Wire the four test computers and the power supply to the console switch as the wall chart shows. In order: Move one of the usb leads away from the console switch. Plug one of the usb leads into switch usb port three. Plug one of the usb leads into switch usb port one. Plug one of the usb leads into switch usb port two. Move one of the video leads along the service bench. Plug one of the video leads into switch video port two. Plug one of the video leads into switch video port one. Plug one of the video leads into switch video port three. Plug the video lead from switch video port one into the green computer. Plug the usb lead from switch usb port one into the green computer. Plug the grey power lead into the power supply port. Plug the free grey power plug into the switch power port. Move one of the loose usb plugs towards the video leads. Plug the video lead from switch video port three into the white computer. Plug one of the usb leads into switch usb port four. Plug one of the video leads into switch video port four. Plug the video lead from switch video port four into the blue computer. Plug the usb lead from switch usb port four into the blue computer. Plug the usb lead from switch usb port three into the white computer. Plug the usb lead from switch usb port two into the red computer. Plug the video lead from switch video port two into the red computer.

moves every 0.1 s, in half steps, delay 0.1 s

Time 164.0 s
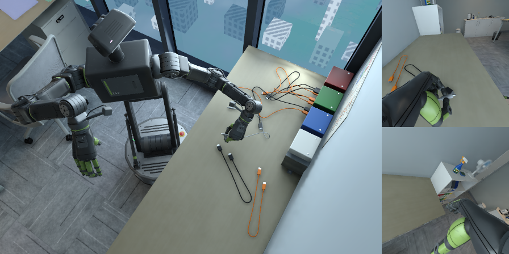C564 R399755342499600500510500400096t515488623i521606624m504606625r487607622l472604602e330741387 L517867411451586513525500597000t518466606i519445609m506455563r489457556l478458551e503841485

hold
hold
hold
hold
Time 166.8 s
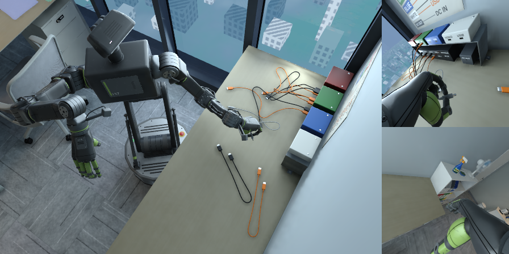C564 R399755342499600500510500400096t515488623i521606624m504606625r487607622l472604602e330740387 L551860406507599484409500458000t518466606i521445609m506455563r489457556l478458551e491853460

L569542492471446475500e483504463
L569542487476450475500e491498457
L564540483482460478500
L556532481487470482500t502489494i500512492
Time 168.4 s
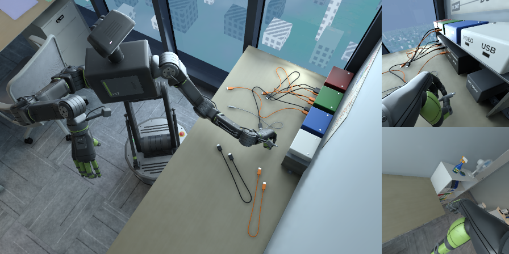C564 R399755342499600500510500400096t515488623i521606624m504606625r487607622l472604602e330741387 L579874399541587473445500416000t519466607i519445609m506455563r490456556l478458551e492850444

L534506482504504507500t501492496i502508495
L529502485i502507496
L519498489501500502500t501491496i502509495
L510496494t500492496i500508495
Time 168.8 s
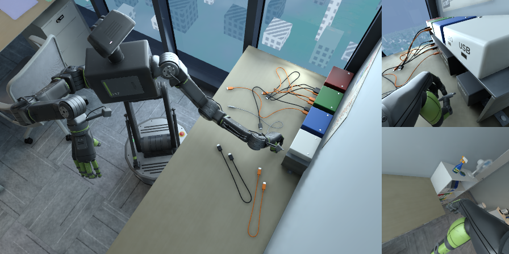C564 R399755341499600500510500400096t515488623i521606624m504606625r487607622l472604602e330741387 L586876395536590475443500418000t519466606i520445609m506455563r490456556l478458551e498844438

L507494496t500493497i500507495
L503496498
L502496499i501507496
hold
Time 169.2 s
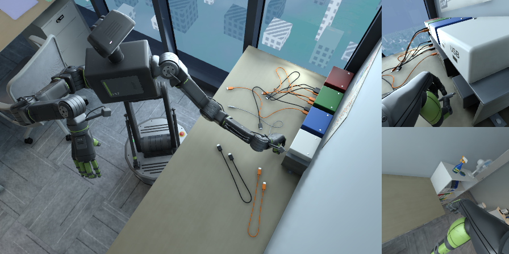C564 R399755342499600500510500400096t515488623i521606624m504606625r487607622l472604602e330741387 L589876393536590476444500417000t519466607i519445608m506455563r490456556l478458551e500842436

hold
hold
L500498500
L501498497
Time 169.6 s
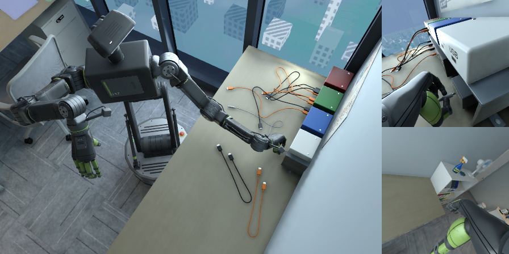C564 R399755342499600500510500400096t515488623i521606624m504606625r487607622l472604602e330740387 L589876393536590475444500417000t519466607i519445609m506455563r490456556l478458551e500842436

L502498496
L503498498
L505496497
L505496497t501492496i502508495
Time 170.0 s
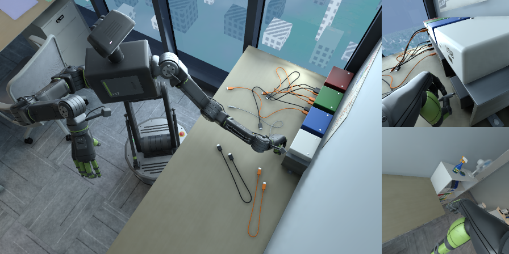C564 R399755342499600500510500400096t515488623i521606624m504606625r487607622l472604602e330741387 L590877392536590476444500417000t518466606i519445609m506455563r490456556l478458551e500841435

L503496498500502500500t501491496i502510494
Lt502489495i503511493
L502494499t502488494i502512492
Lt502487493i503513491
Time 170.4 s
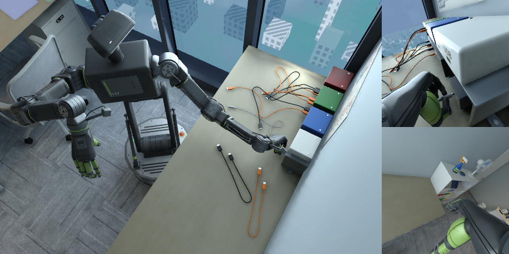C564 R399755342499600500510500400096t515488623i521606624m504606625r487607622l472604602e330740387 L590877392536590476443500418000t517465606i519445609m506455563r490456556l478458551e501840435

Lt503483491i504516488
L501494497500498500500t504477485i505522482
L501494497t504476484i505523481
L502494496499496498500t504475484i506524481
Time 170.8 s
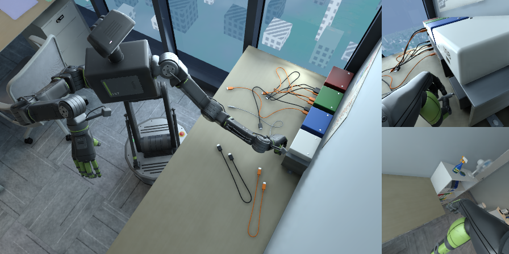C564 R399755342499600500510500400096t515488623i521606624m504606625r487607622l472604602e330741387 L590877392535590476444500417000t517465606i519445609m506455563r490456556l478458551e501840434

L504496495499496498500i506524480
L506494494497492499500
L509494492497488499500
L510494489500486500500
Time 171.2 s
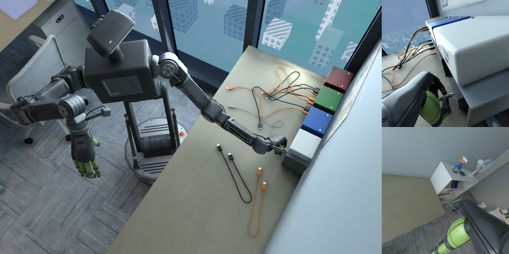C564 R398755342499600500510500400096t515488623i521606624m504606625r487607622l472604602e330741387 L591877392537590477448499415000t517464606i518445610m506455563r490456556l478458551e501839432

L513492490500486500500
L514492489499490498500
L517494490
L517492490
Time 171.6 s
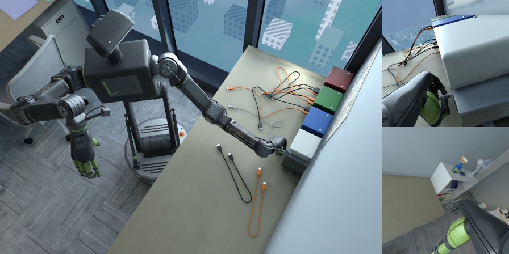C564 R398755342499600500510500400096t515488623i521606624m504606625r487607622l472604602e331741387 L591877391538591481456500410000t514463606i518444610m506455563r490456556l478458551e503834427

L516492491
hold
hold
hold
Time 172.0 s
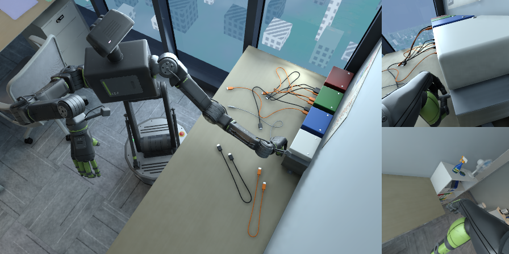C564 R398755342500600500510500400096t515488623i521606624m504606625r487607622l472604602e331741387 L592877390538591481456500410000t513463605i518444610m506455563r490456556l478458551e504833427

L514494492
L514496492
L514496489
L513494487
L513490487
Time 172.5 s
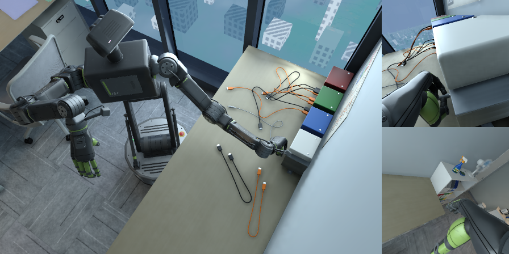C564 R398755342500600500510500400096t515488623i521606624m504606625r487607622l472604602e331741387 L592877390538590481456500410000t512463605i518444610m506455563r490456556l478458551e504832426

L514488489
L517488490
L513494495
hold
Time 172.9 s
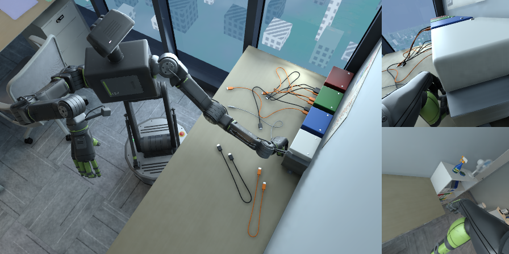C564 R398755342499600500510500400096t515488623i521606624m504606625r487607622l472604602e331741387 L593876390538591481456500410000t512463605i518444609m506455563r490456556l478458551e505831426

L513496495
L514498492
L513500490
L512500488
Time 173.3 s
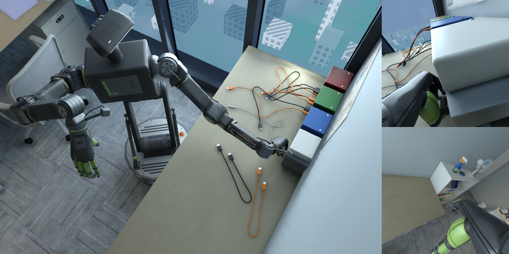C564 R398755342500600500510500400096t515488623i521606624m504606625r487607622l472604602e331741387 L593876390538590481456500410000t512463605i518444609m506455563r490456556l478458551e505831426

L512498488
L513496490
hold
L512496493
hold
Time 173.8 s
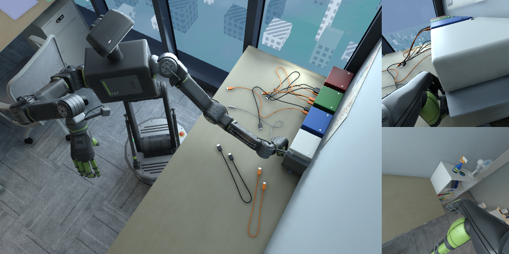C564 R398755342500600500510500400096t515488623i521606624m504606625r487607622l472604602e331741387 L593876390538590481456500410000t512463605i518444609m506455563r490456556l478458551e505831425

hold
L509496495t507483489i505520486
L503496498t502494497i501508496
Lt500501500i500499500
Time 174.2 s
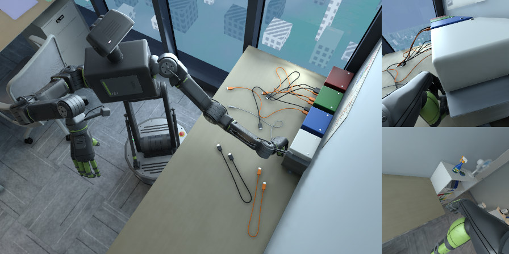C564 R398755342500600500510500400096t515488623i521606624m504606625r487607622l472604602e331741387 L593876390538590481456500410000t512463605i518444609m506455563r490456556l478458551e505831426

Lt500503500i500497500
Lt500505501i499495500
L497498502t501516501i498485498m500501505r500502503l501502503
L491490505t503512501i498484497m500502507r500501503l500501503
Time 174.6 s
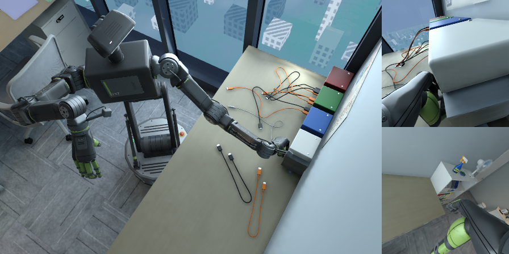C564 R399755341499600500510500400096t515488623i521606624m504606625r487607622l472604602e331741387 L594877389539590480456500410002t512466605i518441609m506455563r490456556l478458551e505831426

L488482507t504507501i499490498m500501509r500501505l501502506
L482472513t504500500i500499500m500500506r500501503l500501503
L475464517i500503501m500499504r501503504
L471460522500504500500r500501504l500500502
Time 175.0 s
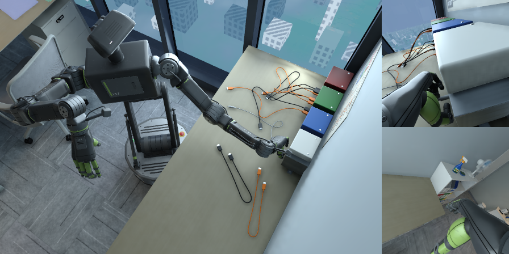C564 R399755342499600500510500400096t515488623i521606624m504606625r487607622l472604602e330740387 L592873390539590480456499410019t516476607i517428607m506457572r490458561l478460556e503834428

L468460524501508502500r500501504
L469466525503520505500m500500501r500500502
L471472526507536508500r500500502l501500502e495528554
L476474530509548511500e502526566
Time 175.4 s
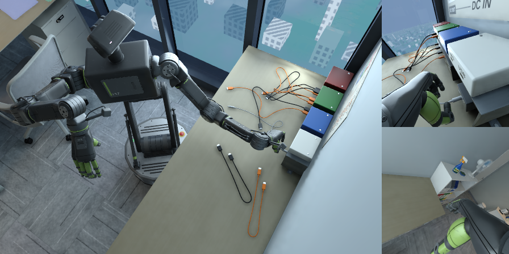C564 R399755342499600500510500400096t515488623i521606624m504606625r487607622l472604602e330740387 L585866395536591478449499414017t517476606i517430608m506456574r490460565l478460558e499842435

L477474532510556513500e504520570
L474476531512560512500e505516571
L475478529512562509500
L477480528514564508500
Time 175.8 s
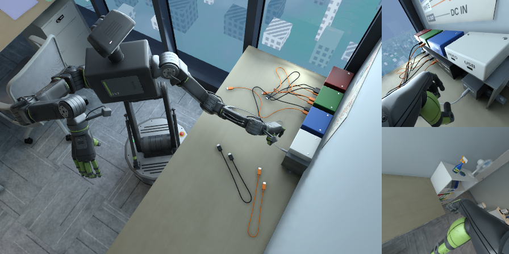C564 R399755342499600500510500400096t515488623i521606624m504606625r487607622l472604602e330740387 L579862401519595475419500441017t517476606i517430608m506456574r490460566l479461559e500846450

L480478528516562507500
L480480528517562506500
L479480527516562504500
L477482528514562501500e512486565
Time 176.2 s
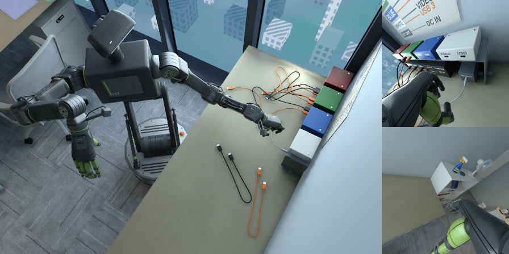C564 R399755342499600500510500400096t515488623i521606624m504606625r487607622l472604602e330741387 L574858407504598482401501484017t517476606i517430608m506456574r490460566l479461559e502846464

L476484530512564500500
L474486534511564498500
L472488535508564498500
L469492539505564497500
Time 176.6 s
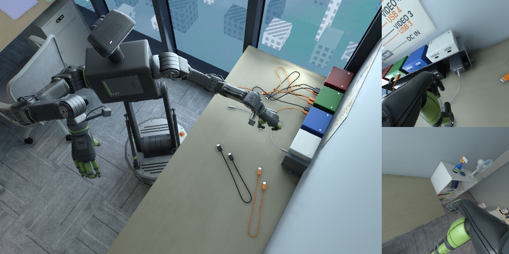C564 R399755342499600500510500400096t515488623i521606624m504606625r487607622l472604602e330741387 L569856414498600492405501531017t517476606i517430608m506456574r490460566l479461559e503844478

L468494540502564499500
L466496541500560500500
L465498544499558503500
L465504546497556506500
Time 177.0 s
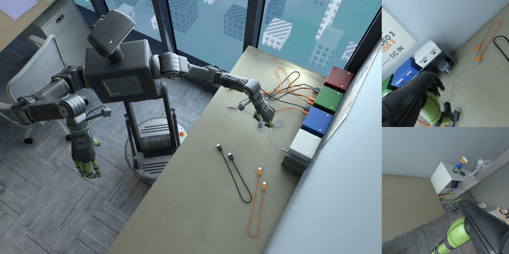C564 R399755342499600500510500400096t515488623i521606624m504606625r487607622l472604602e330741387 L562855422498600496430501571017t517476606i517430608m506456574r490460566l479461559e501841490

L462508550494558510500
L456512556492558514500
L452516561493558520500
L448522565495558526500
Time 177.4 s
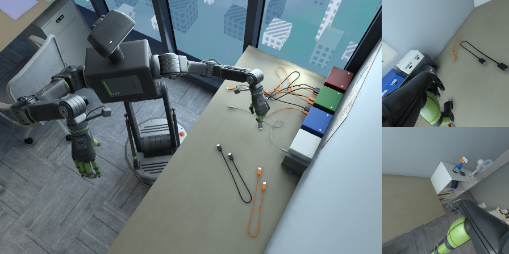C564 R399755342499600500510500400096t515488623i521606624m504606625r487607622l472604602e330741387 L554857433490599495466501594017t517476606i517430608m506456574r490460566l479461559e498839499

L446528569497558530500
L445534572499556533500e515462533
L446540569503554533500e525444539
L448552565508550530500e529446529
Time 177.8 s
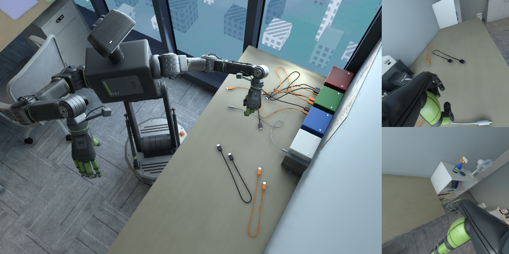C564 R399755342499600500510500400096t515488623i521606624m504606625r487607622l472604602e330741387 L542864447469595502508501600017t517476606i517430608m506456574r490460566l479461559e499834505

L455560557508544525500e526460513
L471550538506528518500e518484499
L487534517504514507500e509498492
L493518504
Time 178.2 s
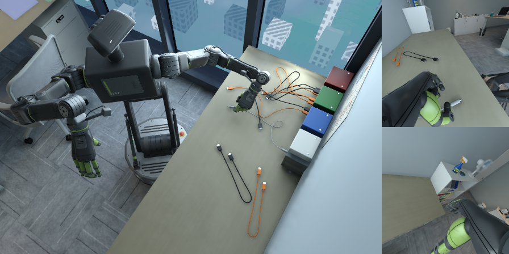C564 R399755342499600500510500400096t515488623i521606624m504606625r487607622l472604602e330741387 L533875459455587518538501593017t517476606i517430608m506456574r490460566l479461559e503826509

L497506502
L497502502500500500500
hold
L498498501
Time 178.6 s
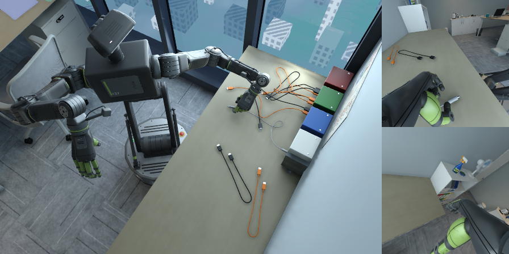C564 R399755342499600500510500400096t515488623i521606624m504606625r487607622l472604602e330741387 L532878460455587520540500592017t517476606i517430608m506456574r490460566l479461559e503826508

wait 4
L499498498
hold
hold
hold
